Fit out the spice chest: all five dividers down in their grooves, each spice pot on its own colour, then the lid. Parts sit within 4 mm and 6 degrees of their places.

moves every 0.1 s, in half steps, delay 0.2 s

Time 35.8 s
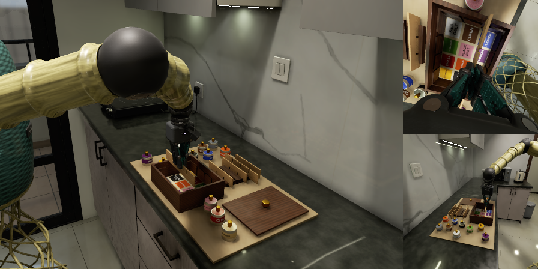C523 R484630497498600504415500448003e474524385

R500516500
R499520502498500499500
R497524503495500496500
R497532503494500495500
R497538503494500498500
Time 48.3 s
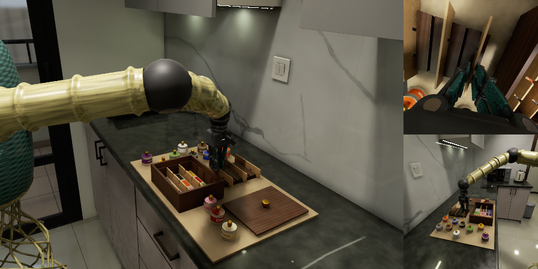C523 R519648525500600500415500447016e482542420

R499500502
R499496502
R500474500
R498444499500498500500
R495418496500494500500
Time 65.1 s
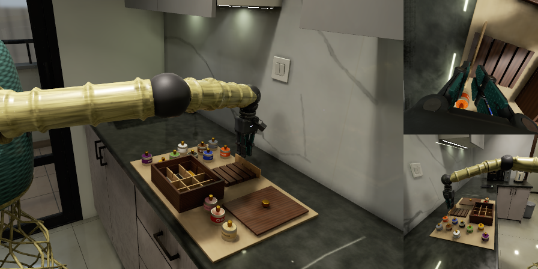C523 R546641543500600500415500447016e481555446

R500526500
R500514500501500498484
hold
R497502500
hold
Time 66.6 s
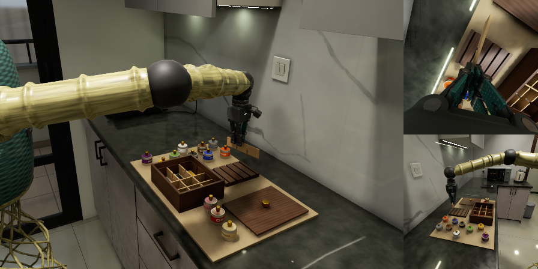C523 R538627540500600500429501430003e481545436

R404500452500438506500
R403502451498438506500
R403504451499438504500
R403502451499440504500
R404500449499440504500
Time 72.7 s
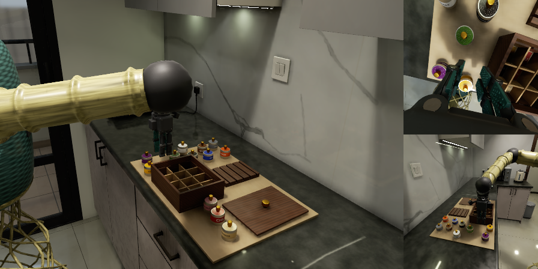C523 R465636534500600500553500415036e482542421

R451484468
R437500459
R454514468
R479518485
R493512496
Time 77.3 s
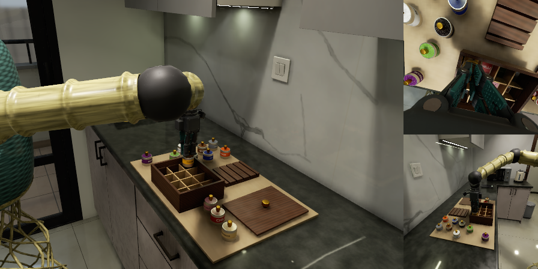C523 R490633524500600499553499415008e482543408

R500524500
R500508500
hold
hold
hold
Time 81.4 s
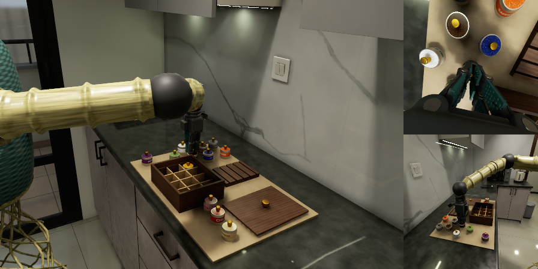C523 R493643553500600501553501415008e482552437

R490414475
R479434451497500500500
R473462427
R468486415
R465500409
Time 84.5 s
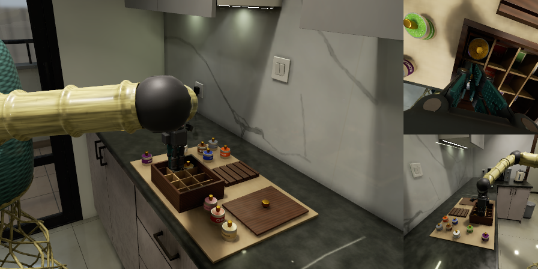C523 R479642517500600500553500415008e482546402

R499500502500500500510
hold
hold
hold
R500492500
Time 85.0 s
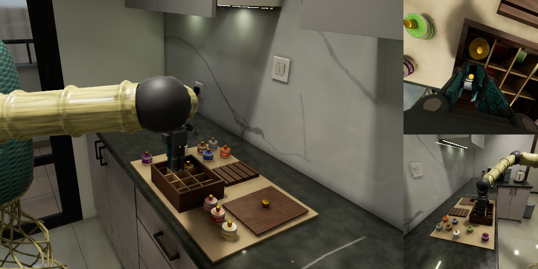C523 R479642517500600500553500415018e483547403

R500474500
R500460506
R497458519
R493468542
R490480570
R488492590500500500518
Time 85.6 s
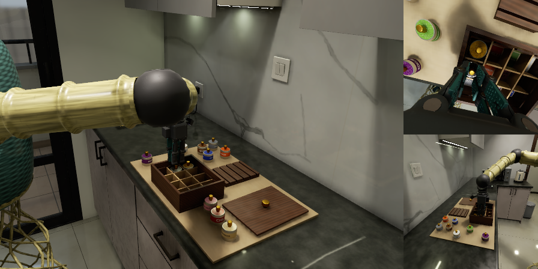C523 R479635518500600500553500415018e482543403

R486498596
R486502593
R488506585e496518581
R491512569
R495516543
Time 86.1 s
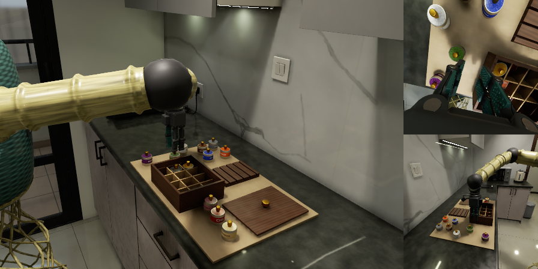C523 R476633541500600499553500415036e482542425

R497516519
hold
hold
hold
hold
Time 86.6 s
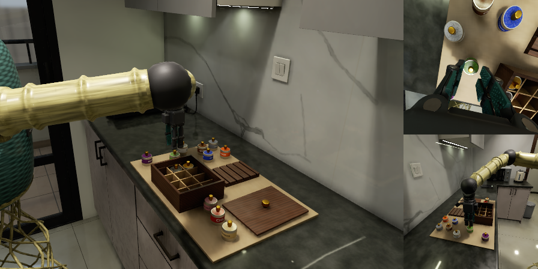C523 R475636551500600500553500415036e482546435

hold
hold
R498500499
R498500499
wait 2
R500514500500500500492
R500526500
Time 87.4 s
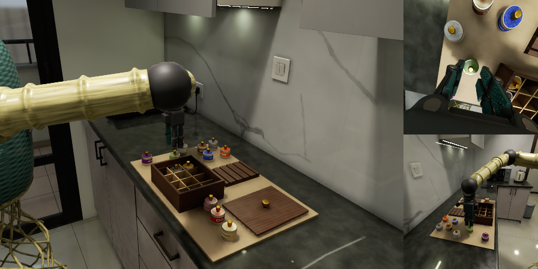C523 R475636551500600500553500415036e482546435

R500532500
R500530500
R497524500
R500514500
R500504500
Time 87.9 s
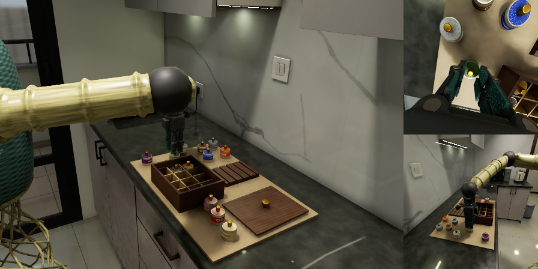C523 R475642551500600500553500415028e482549436

R500500500
R500498500500500500472
R500500500
hold
hold
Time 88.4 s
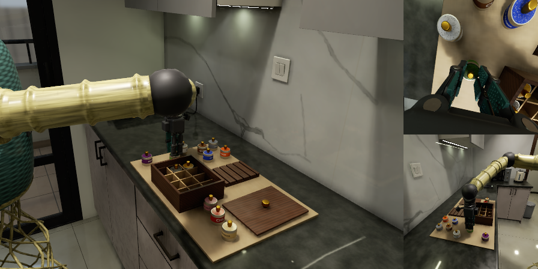C523 R475644551500600500553500415022e482550436

R500496500
R497476500
R498448499
R500420497
R503406490
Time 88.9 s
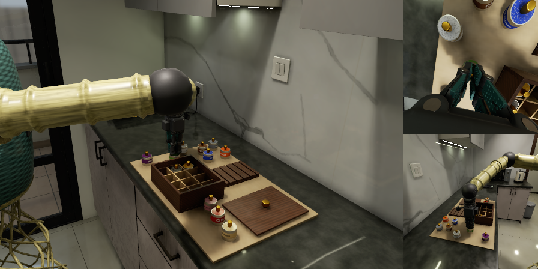C523 R475642551500600500553500415008e482549436

R522418466
R538444438
R548470420
R553490411
R556500411
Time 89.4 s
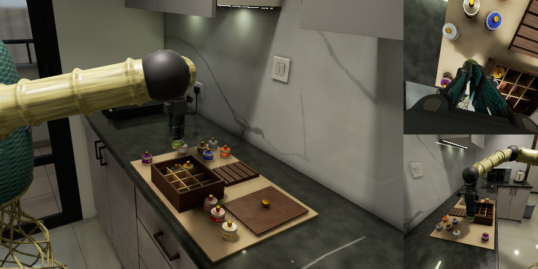C523 R479622543500600500553500415008e481538426

R556500411
R554500409e496508415
R554500409e494510418
R551502412e491508424
R546504421e489504433
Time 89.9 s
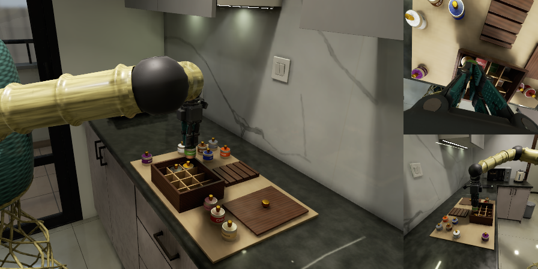C523 R494621519500600500553501415008e481538402

R531508448498500499500e492506457
R516512472
hold
R500502500
hold
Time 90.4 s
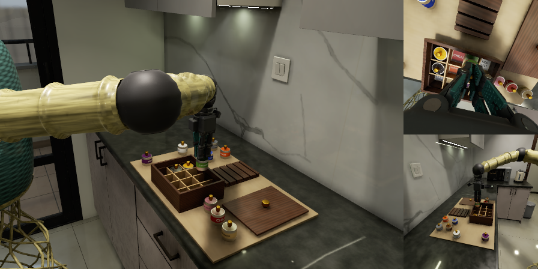C523 R504623501500600500553500415008e479540386

hold
R500516503
R500536503
R499550502
R500552500
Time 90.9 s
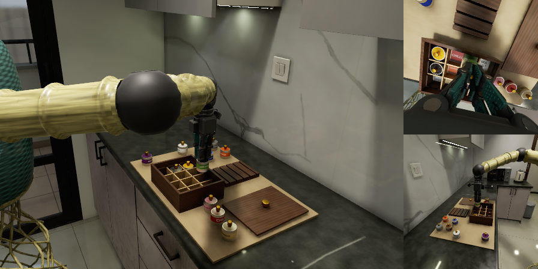C523 R504624501500600500553500415008e479541387

R500554500
R500552500
R499540502
R500524500
R500508500
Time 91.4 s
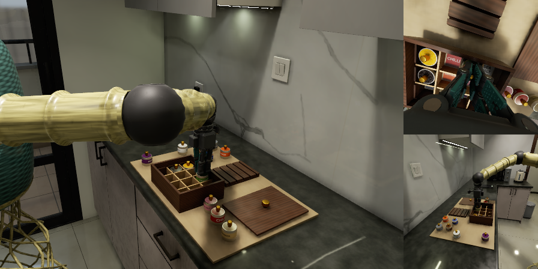C523 R504639501500600500553500415008e480547388

hold
hold
R499500502499500502500
R499500502499500502510
hold
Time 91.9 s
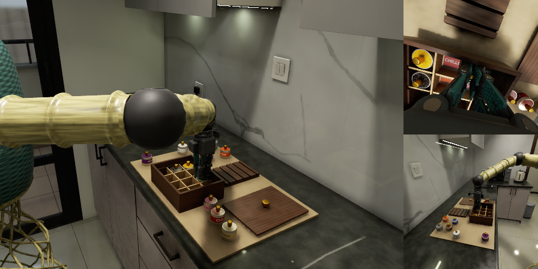C523 R504642501500600500553500415008e481549389

hold
hold
R500496500
R500476500
R500454494
R505452473
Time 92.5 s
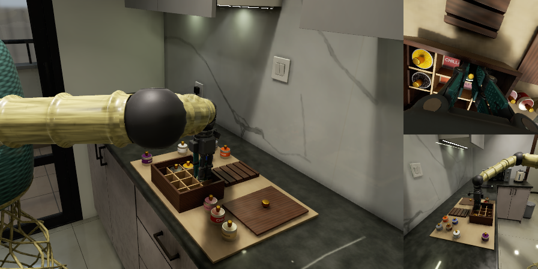C523 R504642501499600499553500415018e481549389

R512466447500500500518e486490446
R519482419e480500425
R525494397500500500500e473506408
R525504395e469506407
R522508403501500498500
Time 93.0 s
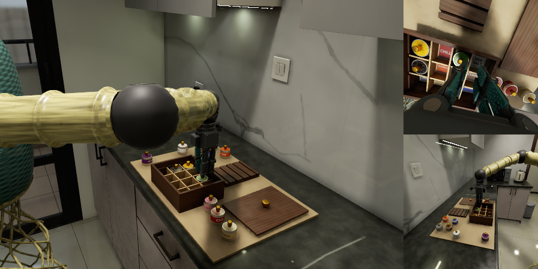C523 R506633494500600500553500415022e477545378

R515514436
R506518468
R502514491
hold
hold
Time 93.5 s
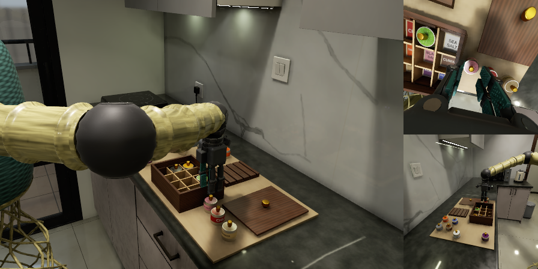C523 R511635470500600501553500415036e471547360

hold
R500500500
R500502500499500502492
R499514502
R497526503500500500500
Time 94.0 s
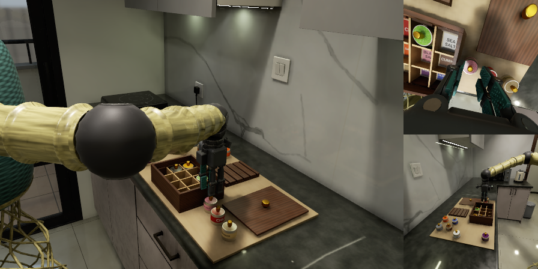C523 R511636470500600500553500415036e471547360

R497532503
R500528503
R500520500
R499512502
R499506502
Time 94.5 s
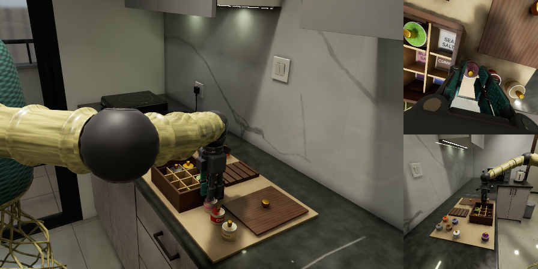C523 R511642470500600500553500415028e472550362

hold
R500500500500500500472
hold
hold
hold
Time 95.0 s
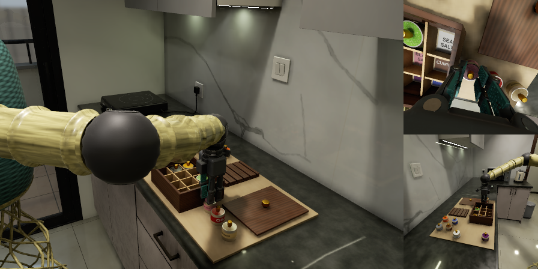C523 R511644470500600500553500415028e472550362

R499496502
R499476502
R499452502
R496426502e492474491
R493408508
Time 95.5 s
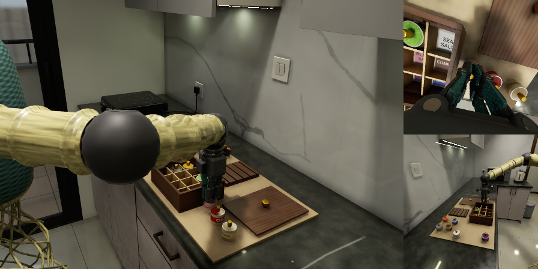C523 R511643470500600500553500415008e472550362

R479416527
R464438551
R449466569497500500500
R442488580
R442502577
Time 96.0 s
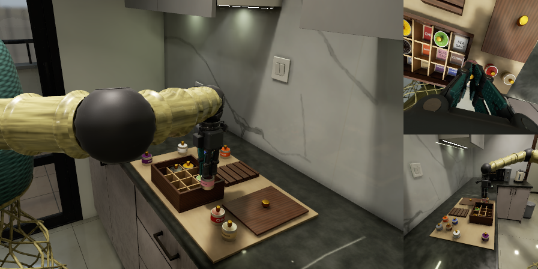C523 R507623475500600500553500415008e471541363

R450506568e518502555
R465508547
R482510524
R492506509
hold
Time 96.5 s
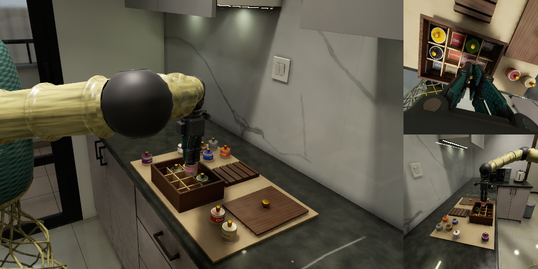C523 R494622493500600499553499415008e476538378

hold
hold
hold
R500516500
R502536501
R502550501
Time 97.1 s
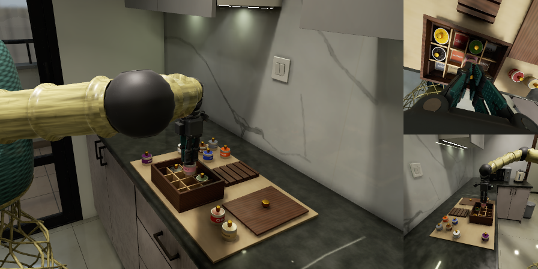C523 R493623495500600499553499415008e476539379

R500554500
R498556499
R498552499500500500500
R500538500
R500524500
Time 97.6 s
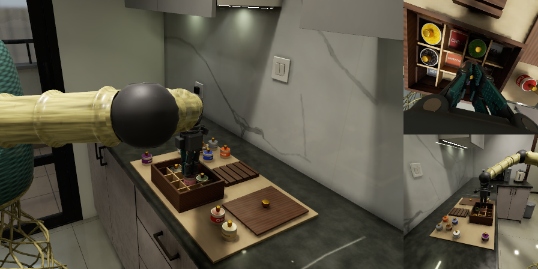C523 R493638495500600499553499415008e478544381

hold
R497502500
hold
hold
hold
hold
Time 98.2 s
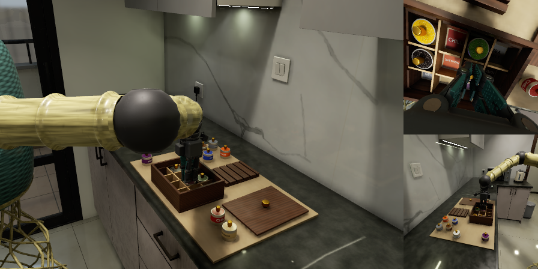C523 R493642495500600499553499415008e479547381

R499498502
hold
hold
R499500502
hold
hold
R500498500500500500510
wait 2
R499500502
R499490502
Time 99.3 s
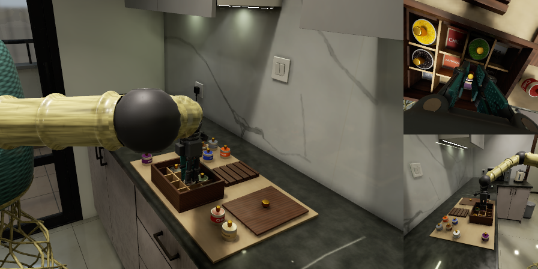C523 R493642495500600499553499415018e479547382

R499470502e498494496
R504458493
R511458478
R525470458
R539484436
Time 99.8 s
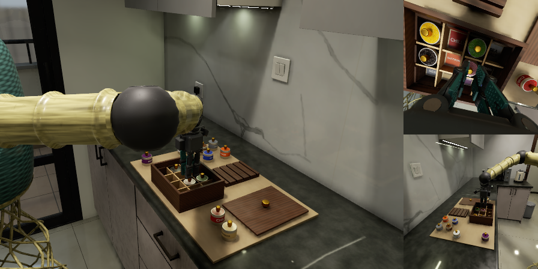C523 R493636494500600499553499415018e478546380

R549494421500500500518
R552498415
R550498417
R550500417e474514438
R548502420
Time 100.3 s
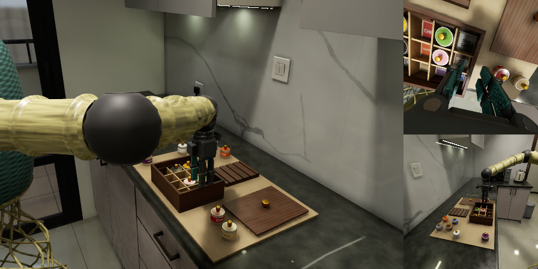C523 R505633475500600500553500415036e472544365

R544508427
R533512446
R518516470
R506514490
hold
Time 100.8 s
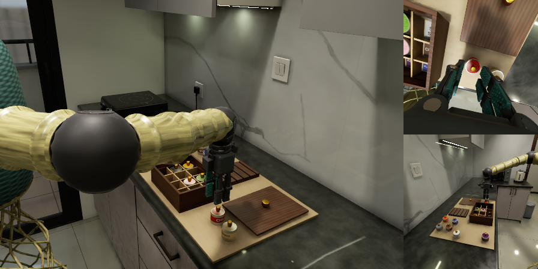C523 R515634457500600500553500415036e466547351

hold
hold
R500514503501500498492
R500528503
R499532502
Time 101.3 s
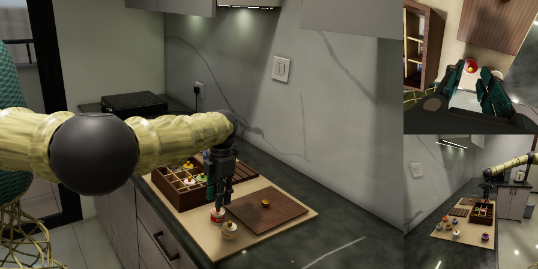C523 R516636455500600500553500415036e466548351

R499528502
R499520502
R499512502
hold
hold
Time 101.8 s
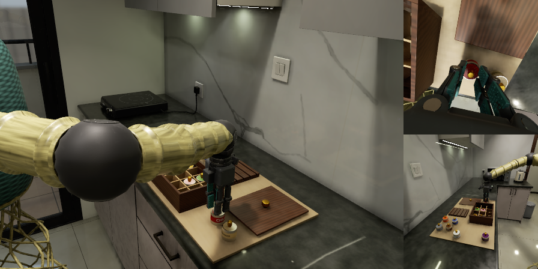C523 R516644455500600500553500415028e467551351

R499500502500500500472
hold
hold
hold
R500494500
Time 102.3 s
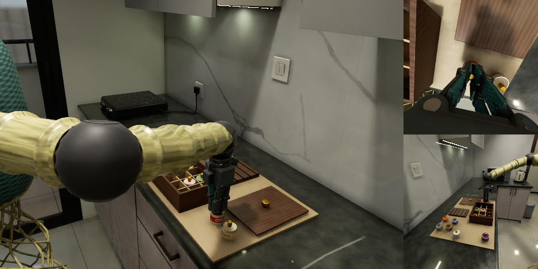C523 R516644455500600500553500415008e467551352

R500472500
R499446502
R496418507e492474493
R493404515
R485418542
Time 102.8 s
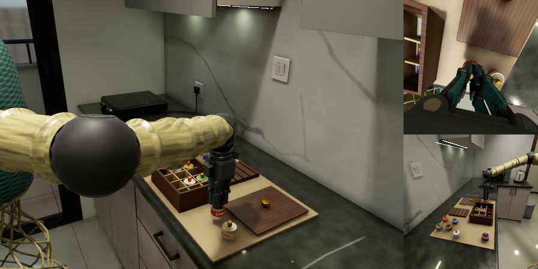C523 R516639455500600500553500415008e466548351

R473446574499500502500
R468474599
R465492605
R463500605
R463500605e532500585
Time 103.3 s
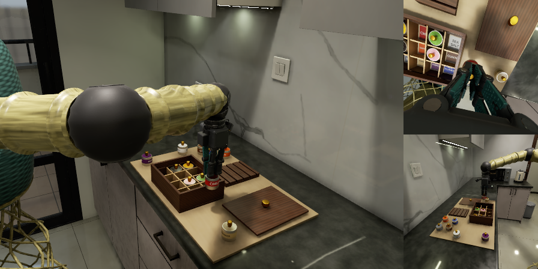C523 R512621470500600500553500415008e469540360

R463500605
R463500605500500500500
R465500602
R467504590
R478510563
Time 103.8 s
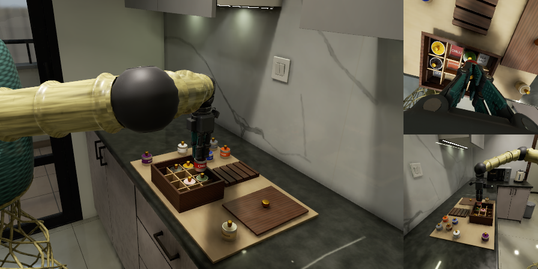C523 R502621498500600499553499415008e478538384

R488512532
R495508512502500501500
hold
hold
R500518500
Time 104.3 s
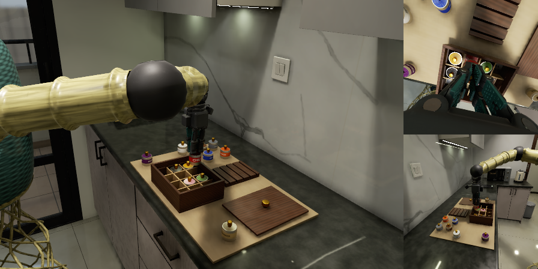C523 R497624513500600499553500415008e480538397

R498536499
R498550499
R500552500
R500554500
R500552500
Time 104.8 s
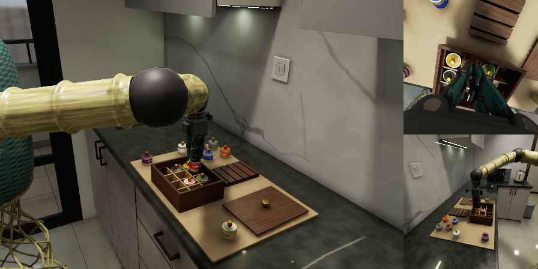C523 R497632513499600499553500415008e481541398

R500540500
R499524502
R499508502
hold
R500500500
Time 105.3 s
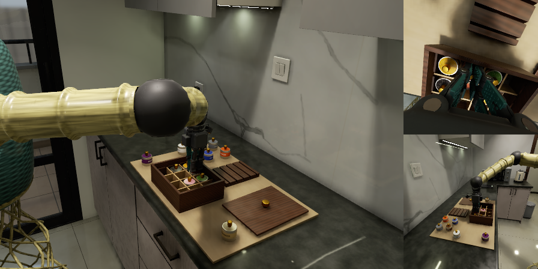C523 R497642513499600499553500415008e482547400

hold
hold
hold
R500500500498500499510
hold
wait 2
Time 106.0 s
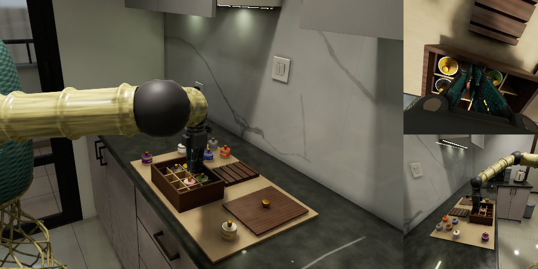C523 R497642513500600499553500415009e482547400

R500488500e500502494
R500470500
R501458508
R503456524
R511470549
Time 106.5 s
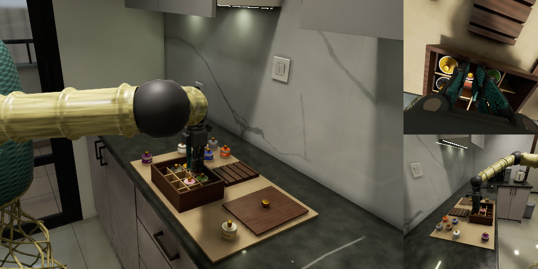C523 R497640513500600499553499415018e482547399

R520484575
R526494593500500500518
R526498596
R526500596501500498500
R526500596
